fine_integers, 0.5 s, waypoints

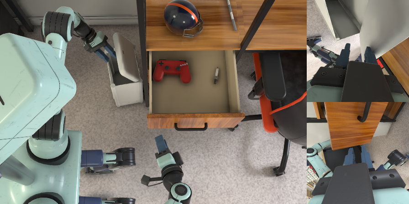R 319 117 680, -23 84 -50, 37 -40 -84, 20. L 100 553 450, 59 -40 -71, 80 16 58, 40. Camera 293 -83 1795, 0 30 -96, 100 -1 0
31931,11732,67985,-20207,-5403,56,2012,9988,55314,45047,16511,16893,1736,3988

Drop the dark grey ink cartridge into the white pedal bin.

31941,11743,67977,-20208,-5402,58,2012,7891,53445,47797,16807,17013,1414,3998
